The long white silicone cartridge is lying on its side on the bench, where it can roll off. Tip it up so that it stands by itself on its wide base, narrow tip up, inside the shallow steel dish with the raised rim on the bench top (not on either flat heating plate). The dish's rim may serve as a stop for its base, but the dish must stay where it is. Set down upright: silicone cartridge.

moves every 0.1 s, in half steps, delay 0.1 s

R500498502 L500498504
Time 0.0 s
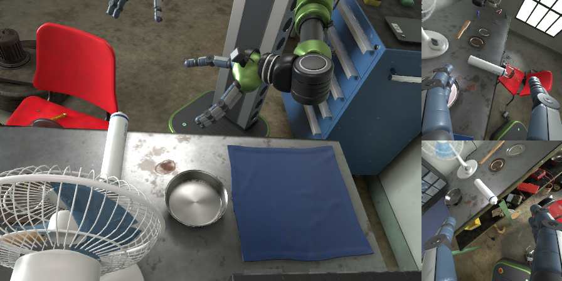C551 R468618446483566426415529545126t500425646i512574647m488574647e508596568 L510618379415553492477477594126t500575645i512426647m488426647e580584451

L500500504
Re498508496 L500506504e500506498
R500498504e498518496 L500516502e500516498
R500496504e498528494 L500524502e500528498
Re496536494 L500532502e500536498
R500496502e495542492 L500538502e500542498
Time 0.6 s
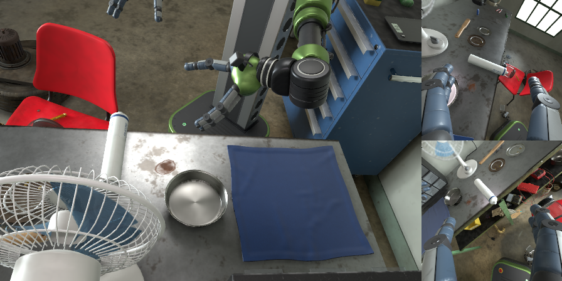C551 R468618446483566427415529545126t500425646i512574647m488574647e507598568 L510621379415553492476477594126t500575645i512426647m488426647e580586451

Re493548490 L500544504e500546498
Re493550488 L500548504e500550498
Re493550488 L500548504e500550498
Re493548486 L500546502e500548498
Re493544486 L500542502e500542498
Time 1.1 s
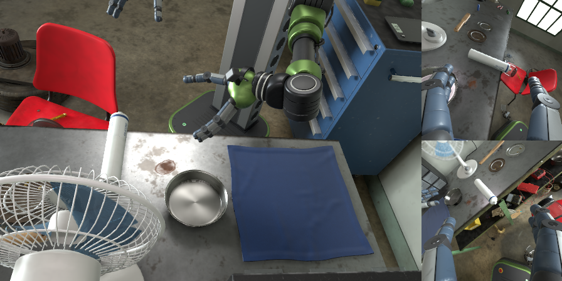C551 R468618446483566427415529545126t500425646i512574647m488574647e506610566 L510632379415553492477477594126t500575645i512426647m488426647e580598451

R500500504e493538488 L500536502e500536498
Re493528490 L500526504e500528498
L500518504e500518498
R500500502
hold
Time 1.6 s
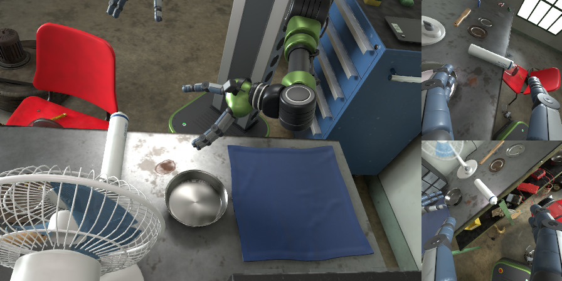C551 R468618446483566427415529545126t500425646i512574647m488574647e505615564 L510638379415553492477477594126t500575645i512426647m488426647e580604451

hold
L500498502
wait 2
L486498505503490486500t500498500i500502500m500502500
L469498508506480471500t500490500i500510500m500510500
L451498514510464449500t500488500i500512500m500512500
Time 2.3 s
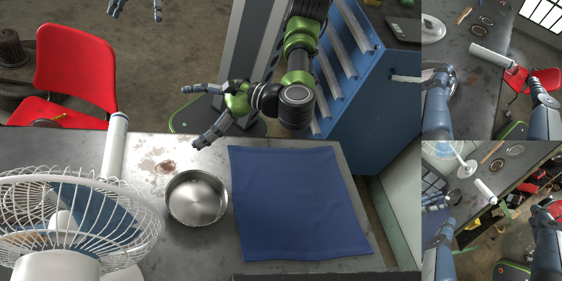C551 R468618446483566427415529545126t500425646i512574647m488574647e505615564 L509638379418556490473477594126t500573646i512428647m488428647e580604451

L441500514513452435500t500489500i500511500m500511500
L431504517510438425500t500489500i500511500m500511500
L423506518508430421500t500498500i500501500m500501500
L413512519502422424500t500489501i500508501m500508501
L403516519499418434500t500496500i500504500m500504500
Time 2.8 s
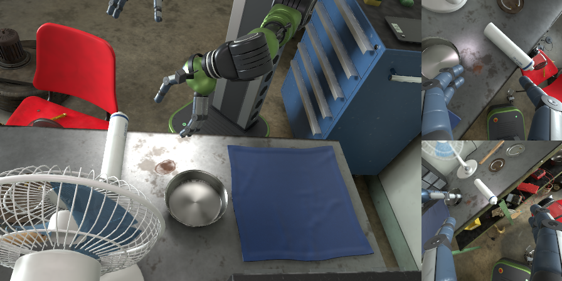C551 R468618446483566427415529545126t500425646i512574647m488574647e505615564 L495641381469590471428498569097t500557646i512443647m488443647e569605459

L387524521497416458500i500503499m500503499
L375534523497414486500t500500499i500500499m500500499
L377540523495418508500t500487499i500509500m500509500
L389540522494424521500t500500499i500501500m500501500
L415536516492440523500t500503500
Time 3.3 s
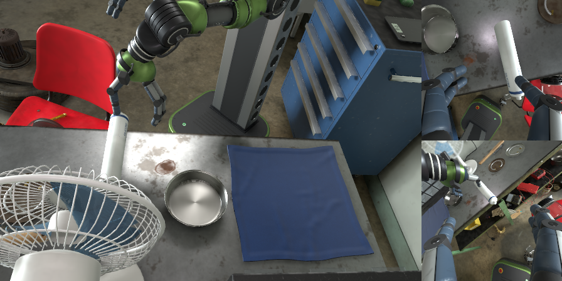C551 R468618446483566427415529545126t500425646i512574647m488574647e505615564 L473647384502593463403511522080t500547646i512450647m488450647e554601460

L439530511494454521500
L462522505495472514500
L480514502
L492508501
hold
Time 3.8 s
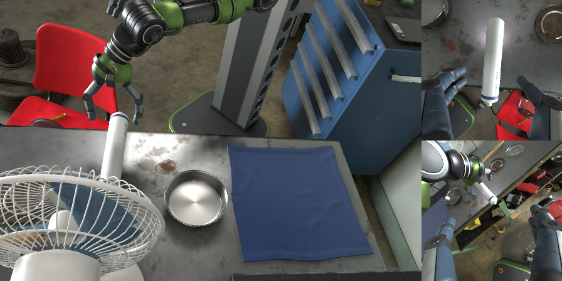C551 R468618446484566427415529545126t500425646i512574647m488574647e505615564 L462652386502592460400500495088t500553646i512448647m488448647e547598462

R502498502
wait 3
L502498502
L504496502
hold
hold
L502498502
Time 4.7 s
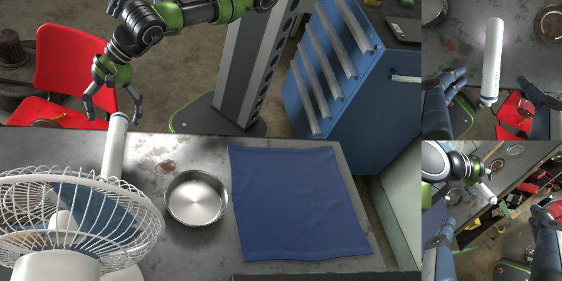C551 R468618446484566426415529545126t500425646i512574647m488574647e505615564 L462653386502592460400500495089t500553646i512448647m488448647e547598462

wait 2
L502520494t500496500i500505500m500505500
L501542486
L500566476500498502500t500496500i500505500m500505500
L500578470t500496500i500505500m500505500
L502576472t500496500i500505500m500505500
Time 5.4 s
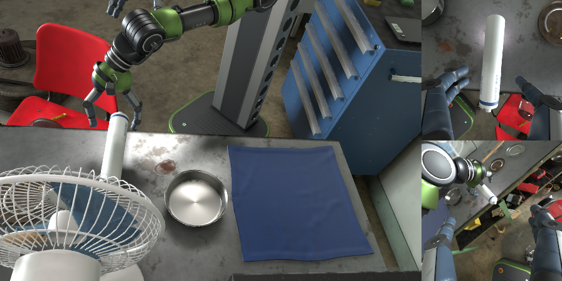C551 R468618446484566426415529545126t500425646i512574647m488574647e505615564 L462660383502592460400500495080t500549646i512453647m488453647e545595459

L502564476t500496500i500505500m500505500
L503544484t500495500i500505500m500505500
L503528490t500495500i500505500m500505500
Lt500495500i500505500m500505500
L504504498t500495500i500505500m500505500
